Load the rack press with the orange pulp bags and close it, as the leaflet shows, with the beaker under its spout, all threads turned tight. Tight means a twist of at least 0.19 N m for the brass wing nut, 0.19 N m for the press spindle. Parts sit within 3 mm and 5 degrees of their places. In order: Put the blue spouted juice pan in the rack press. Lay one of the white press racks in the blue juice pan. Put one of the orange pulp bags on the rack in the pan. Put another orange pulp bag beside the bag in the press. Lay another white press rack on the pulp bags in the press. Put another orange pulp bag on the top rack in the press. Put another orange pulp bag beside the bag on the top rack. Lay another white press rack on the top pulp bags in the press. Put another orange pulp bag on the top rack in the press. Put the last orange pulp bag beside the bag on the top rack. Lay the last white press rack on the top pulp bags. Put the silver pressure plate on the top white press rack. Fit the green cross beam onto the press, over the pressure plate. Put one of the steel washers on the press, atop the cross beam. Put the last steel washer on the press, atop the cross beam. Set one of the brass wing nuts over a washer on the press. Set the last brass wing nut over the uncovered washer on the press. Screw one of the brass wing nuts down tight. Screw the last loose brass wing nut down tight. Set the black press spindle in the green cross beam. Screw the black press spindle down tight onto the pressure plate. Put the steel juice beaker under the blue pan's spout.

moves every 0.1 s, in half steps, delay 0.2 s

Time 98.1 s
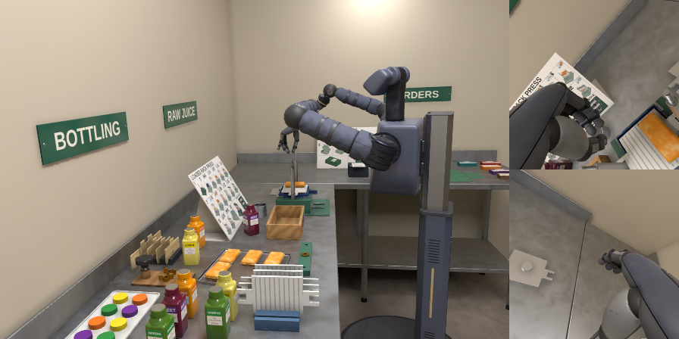C512 R569564794500600500410500544096t515475616i521618617m504619618r488619615l472615594e663545770 L533582710498600493595500469005t515466625i521444626m504448626r488448622l472410609e533535628

L500602492500492500500t500495500e489550509
L501600496e488566511
L502584499t500495498i500503498m500501499e488572507
L500566500t500493497i499505498m500502499
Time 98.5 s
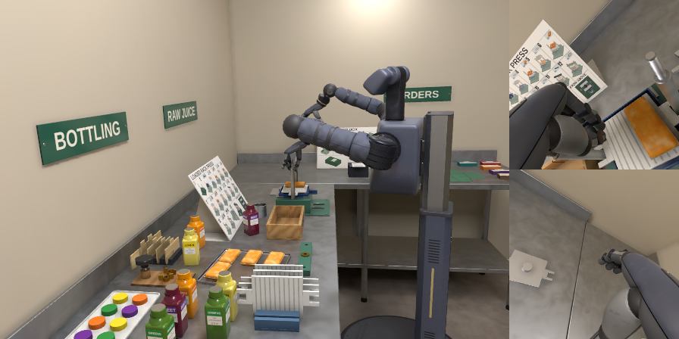C512 R568564794500600500410500544096t515475616i521618617m504619618r488619615l472615594e663545770 L536607708499600493598500482000t515461625i521449626m504450626r488449621l472410609e530549632

L498536499t501491496i499506497
Lt500496499i499503499m500501500
Li500503499
Lt501497499
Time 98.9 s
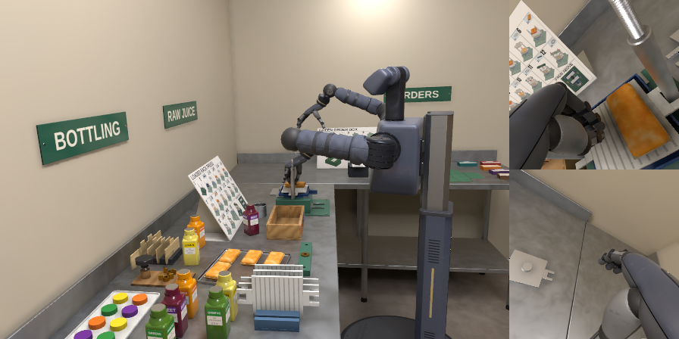C512 R568564794500600500410500544096t515475616i521618617m504619618r488619615l472615594e663545770 L536618708499600493598500482000t515458624i521449625m504450625r488449621l472410609e529556633

L495494503t501497499i500503499m500500499r500499500
L467472513t500510502i500490502m499487502r499493502l500497499
L439446523t500501500i500498500m500495500r500496500l499515503
L423432520500506500500t500510500i500487501m500488500r500492500l502521502
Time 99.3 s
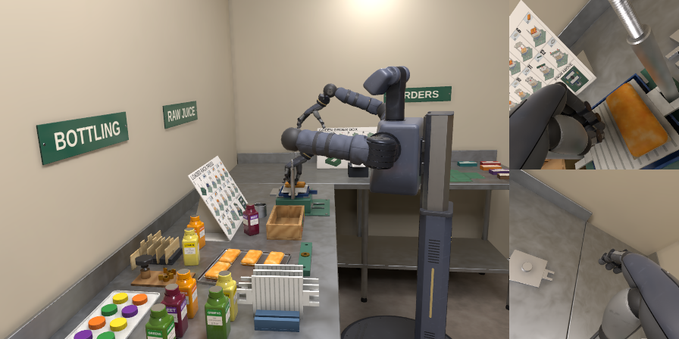C512 R568564794500600500410500544096t515475616i521618617m504619618r488619615l472615594e663545770 L535617708499600493598500481000t515459624i521449626m504450625r488449621l472410609e529555633

L421428512502514501500t500516499i500485499m500485499r499484500l502514500e493462475
L421430493502522501500t500525500i500473500m500480500r500479500l501493498
L423432472500530500500t500528500m500479501r499476500l499484499
L430440449500532500500t500528500i500473499m500477501r501474500l500481497
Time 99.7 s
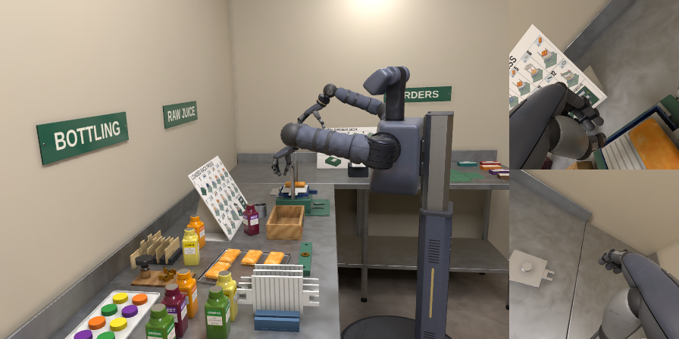C512 R568564794500600500410500544096t515475616i521618617m504619618r488619615l472615594e663545770 L521605712499600493597500477016t515468624i521437626m504437625r487439622l473428611e529550630

L437452431502532501500t501524499i500476498m500474500r501476500l501484495
L448464415502534501500t500520497i500480497m500475498r501480499l500484492
L456474405500536500500t500512497i500487497r500486498e477500378
L463484401500536500500r500490498l499493496e485504376
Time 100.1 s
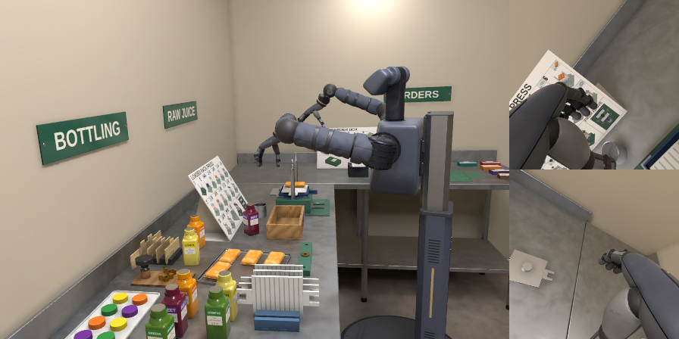C512 R568564794500600500410500544096t515475616i521618617m504619618r488619615l472615594e663545770 L504591700497600494588500453088t515505624i521401625m504404627r488404623l473404606e521546607

L469494396500534500500m500497499l499494496e494514377
L473500396500532500500l499496498e503520382
L473502396500532500500l499496498e512522386
L475504396500534500500
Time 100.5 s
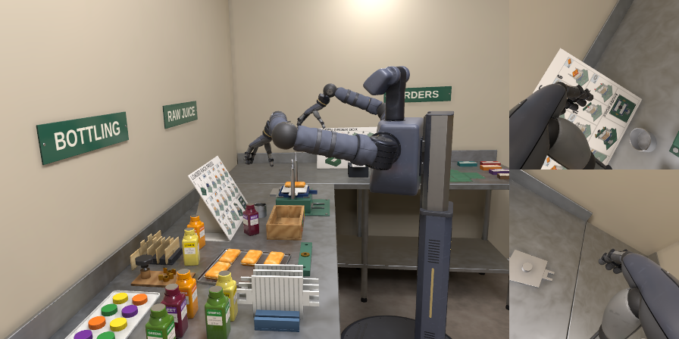C512 R568564794500600500410500544096t515475616i521618617m504619618r488619615l472615594e663545770 L496588679495600495573501431096t515514622i521392623m504392624r488392621l472397603e519548580

L476506394498534499500
L474508394498534499500
L473510396500534500500
L473512398500534500500
